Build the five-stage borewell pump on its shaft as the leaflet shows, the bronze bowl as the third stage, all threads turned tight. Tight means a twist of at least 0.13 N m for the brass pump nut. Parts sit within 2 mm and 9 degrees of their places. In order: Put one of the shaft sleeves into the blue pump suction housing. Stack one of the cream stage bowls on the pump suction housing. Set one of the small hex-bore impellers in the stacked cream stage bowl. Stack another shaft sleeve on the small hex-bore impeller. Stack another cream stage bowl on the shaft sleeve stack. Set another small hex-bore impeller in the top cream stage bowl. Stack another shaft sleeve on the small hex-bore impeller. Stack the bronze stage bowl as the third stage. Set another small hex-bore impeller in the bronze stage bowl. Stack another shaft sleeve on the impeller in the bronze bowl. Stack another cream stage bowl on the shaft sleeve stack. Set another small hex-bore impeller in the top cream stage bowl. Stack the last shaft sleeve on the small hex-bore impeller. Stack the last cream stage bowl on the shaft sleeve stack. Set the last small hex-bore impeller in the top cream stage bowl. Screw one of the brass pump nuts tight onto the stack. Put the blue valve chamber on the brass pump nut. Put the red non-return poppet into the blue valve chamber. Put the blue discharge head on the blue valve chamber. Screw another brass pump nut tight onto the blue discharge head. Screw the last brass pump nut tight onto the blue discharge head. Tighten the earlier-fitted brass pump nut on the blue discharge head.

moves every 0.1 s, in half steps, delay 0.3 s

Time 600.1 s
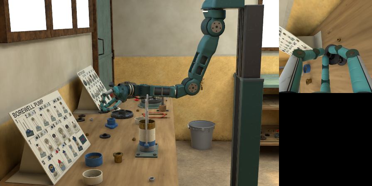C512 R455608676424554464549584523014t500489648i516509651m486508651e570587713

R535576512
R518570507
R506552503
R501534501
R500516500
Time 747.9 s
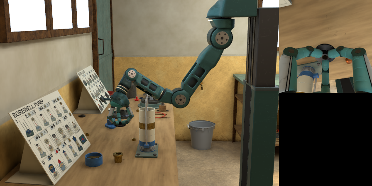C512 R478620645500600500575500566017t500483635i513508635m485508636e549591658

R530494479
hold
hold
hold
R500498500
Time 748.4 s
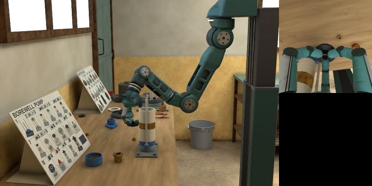C512 R492616635500600500570500572017t500483635i513508635m485508636e558596653

R501492499e500494500
R499482499e500482500
R499470499i494496496m507494495e500470500
R500460500i494496496m507494495e500462500
R501450501i494496496m507494495e497458500
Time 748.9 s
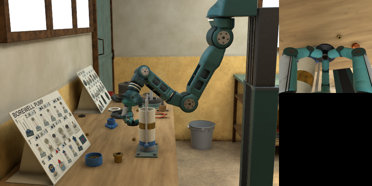C512 R492615635501600500570499572017t500483635i513508635m485508636e558595653

R500450500i494496496m507494494e497458500
R500456500i494496496m507494494e500458500
R500458500i494496496m507494494e500458500
R500458500i494496496m507494495e500460500
R500462500i494496496m507494495e500462500
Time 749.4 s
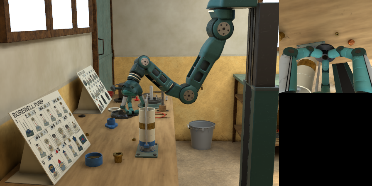C512 R491603635500600500570500572017t500483635i513508635m485508636e557585653

R500462500i494496496m507494495e501462501
R500462500i494496496m507494495e501460501
R500460500i494496496m507494495e503460500
R500460500i494496496m507494494e503460500
R500458500i494496496m507494494e500458500
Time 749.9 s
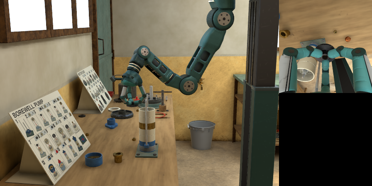C512 R491592635501600500570499572017t500483635i513508635m485508636e557574653

R500460500i494496496m507494494e500460500
R500460500i494496496m507494495e500460500
R500466500i494496496m507493495e504462501
R500476500i494496496m507493495e507468501
Ri494496496m507493494
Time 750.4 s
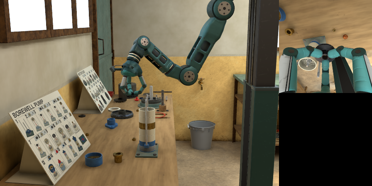C512 R491581635501600500570499572017t500483635i513508635m485508635e557562653

Ri494496496m507493494
Ri494496496m507493494
Ri494496496m507493494
Ri494496496m507493494
R503496497500498500500i494496496m507493494
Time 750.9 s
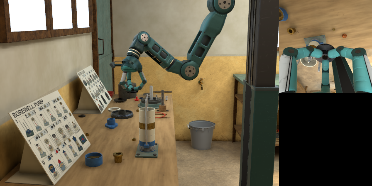C512 R492577635501600500570499572017t500483635i513508635m485508636e558556653

R518488476500494500500i494496496m507493494
R536480449499490501500i494496496m507493494
R550474429500486503500i494496496m507493494
R559470420500482500500i495496496m507493494
R555470428500484500500i495496496m507493494
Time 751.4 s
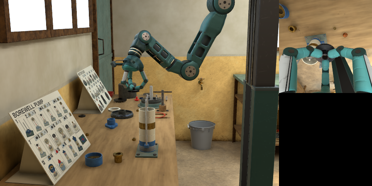C512 R494575631500600500567500574017t500483635i513508635m485508636e558556652

R545476443500486500500i495496496m507493494
R527486467i495496496m507493494
Ri495496497m507493495
Ri495496497m507493495
R499500501499500499500i495496497m507493495
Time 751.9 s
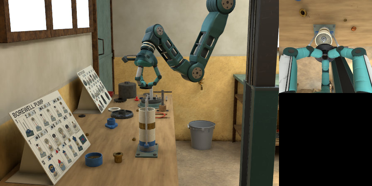C512 R508568613499600501556500583017t500483635i513508635m485508635e562557645

Ri495496496m507493494
R500502500i495496496m507493494
R499522499i495496496m507493494
R497546497500498500500i495496497m507493495
R499564499i495496497m507493495
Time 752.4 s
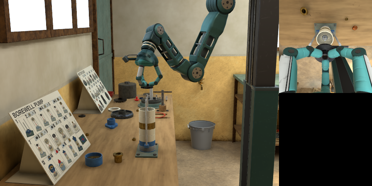C512 R508568612500600500556500583017t500483635i513508635m485508636e562557644

R500572500i495496497m507493494
R501566501i495496496m507493494
R500550500i495496496m507493494
R500528500i495496496m507493494
R500510500i495496497m507493494
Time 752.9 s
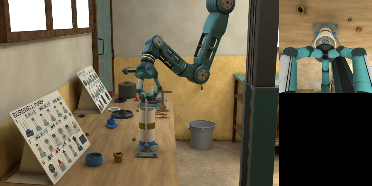C512 R508583612500600500555500583017t500483635i513508635m485508636e569560647

Ri495496497m507493494
Ri495496497m507493494
Ri495496497m507492494
R500500500i495496497m507492494
R499502501i495496497m507492494
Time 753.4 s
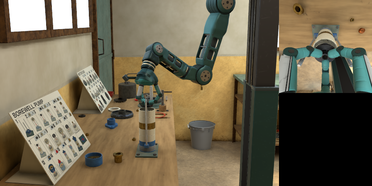C512 R508588612500600500555500583017t500483635i513508635m485508636e572561648

R499506501i495496497m507492495
R500510500500502500500i495496496m507492494
R500512500t500506497i495496496m507492494
R501512501i495495497m507492494
R500510500i495496497m507492494
R500510500i495496497m507492494
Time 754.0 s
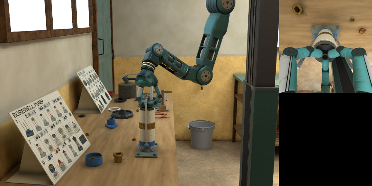C512 R507590612500600500556500583016t500483635i513508635m486508636e573561648

R500510500i495495497m507492494
R500510500i495495497m507492494
Ri495495497m507492494
Ri495495496m507492494
R500500500i495495496m507492494
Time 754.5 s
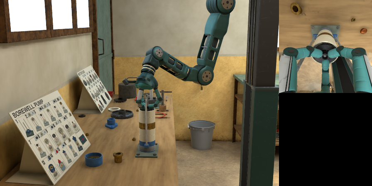C512 R508593612500600500556500583016t500483636i513508636m485508636e574562649

Ri495495496m507492494
Rt500504497i496496497m506494495
Rt500502499i498499499m502497498
R500498500t500499500i501500500m499500500
R500496500t500499500
R500494500t500498500i502501500m499501500
R500476500t500498500i502501500m498501500
R500452500t500497500i503502500m498501500
R500436500i503502500
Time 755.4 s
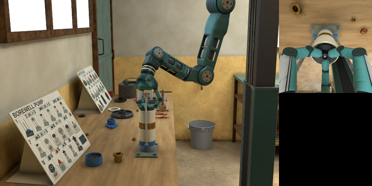C512 R508593612500600500556500583019t500481636i514508636m484509636e574562649

R500428500t500499500
R500434500m499501500
R500448500
R500470500
hold
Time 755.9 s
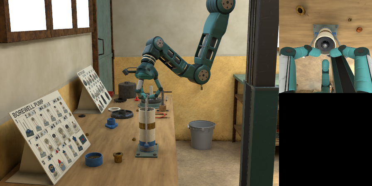C512 R508580612499600500556501583025t500478636i518510636m482510636e569560647

R500498500
Ri501500500
Rt500499501
Rt500494506i506503506m495503506
Rt500480513i521512515m479512515
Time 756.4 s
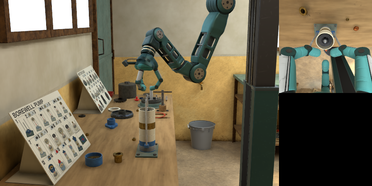C512 R508572612499600500556500583026t500479636i518511636m481511636e564558645

Rt500454517i536521517m464521517
Rt500447511i544525511m456525511
Rt500459503i537521502m463521502
Rt500478498
Rm490506498
hold
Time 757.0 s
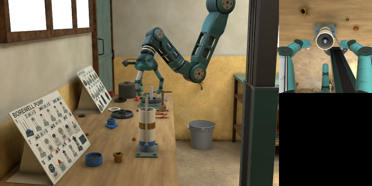C512 R508572612500600500556500583103t500438655i551529654m450529654e564558645

hold
R475486514500508500500t500511500i495497500m505497500
R448472530500516500500t500514500i490494500m510494500
R431464541500520500500i489494500m510494500
R423462547500522500500t500507500i490494500m509495500
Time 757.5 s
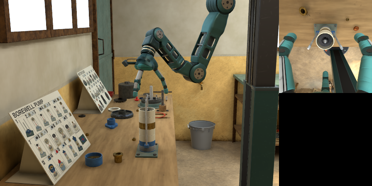C512 R508572612500600500556500583148t500416653i572542652m427542652e564558645

R420460550500524500500t500505500i490494500m510494500
R421458551500524500500i490494500m510494500
R424458551501522501500t500505500i490494500m510494500
R424458551501520501500t500506500i490494500m510494500
R424458554501520501500t500508500i490494500m510494500
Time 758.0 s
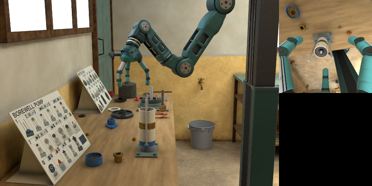C512 R489563623500600500571500571120t500431653i558534652m440534653e549550647

R423458556501520501500t500508500i490494500m510494500
R424460557501518501500t500508500i490494500m510494500
R427460557499518501500t500508500i490494500m510494500
R427458557499518501500t500509500i490494500m511494500
R427458557500516503500t500509500i490494500m511494500
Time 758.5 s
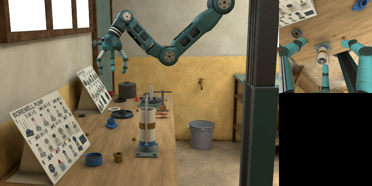C512 R468551638500600500584500555091t500441653i543525652m456526653e532537652

R427460560501516501500t500512500i489494500m511494500
R428460561501516501500t500512500i490494500m511494500
R430460560500514503500t500513500i495497500m505497500
R431462558500514503500t500513500i495497500m505497500
R441466554500512503500t500513500
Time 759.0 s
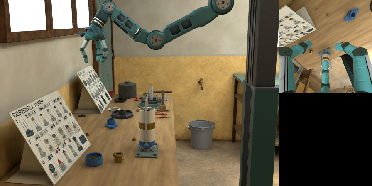C512 R447540654501600500591499541059t500455653i529517653m471517653e519518660

R455472543500510503500t500503498i494496498m507496498
R475484523t500502500i499499500m502499500
Rt500503500
hold
R499502499501500501500t500503500
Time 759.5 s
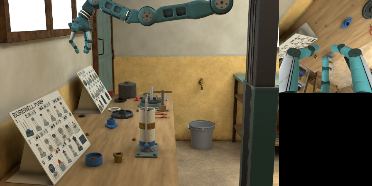C512 R431531669501600499596499529034t500473653i521512652m479512653e511490667

hold
hold
R500502500
R500508500e500506500
R499516499e500514500
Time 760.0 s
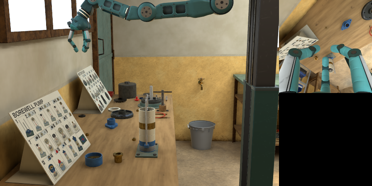C512 R430531670500600500596500528031t500476653i521512653m480512653e511488667

R499526499e500524500
R500530500e500532500
R500536500e500536500
R500544500e500542500
R500548500e500546500
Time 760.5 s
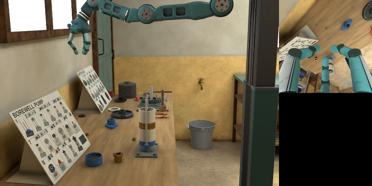C512 R430534670500600500596500528031t500476653i521512653m480512653e511491667

R500552500e500550500
R500548500e500548500
R500544500e500546500
R500544500e500544500
R501544501e500544500
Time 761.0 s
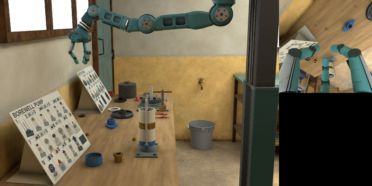C512 R430547670500600500596500528031t500476653i521512653m480512653e511503667

R500540500e500540500
R500540500e500540500
R500538500e500540500
R500540500e500542500
R500544500e500544500
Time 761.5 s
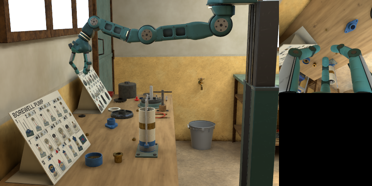C512 R430559670500600500596500528031t500476653i521512653m480512653e511515667

R500546500e500544500
R500542500e500542500
R500542500e500544500
R500540500e500542500
R501542499e500544500
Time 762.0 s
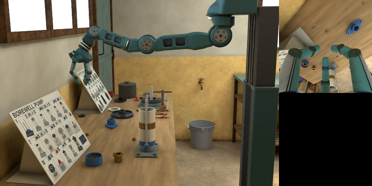C512 R429571670500600500596500528031t500476653i521512653m480512653e511527667

R500540500e500540500
R500540500e500540500
R500542500e500542500
R500540500e500542500
R500544500e500544500
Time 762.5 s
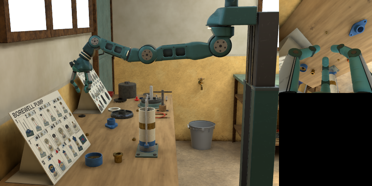C512 R430582670500600500596500528031t500476653i521512653m480512653e511539667

R500544500e500544500
R500544500e500544500
R500544500e500544500
R500544500e500544500
R500544500e500544500
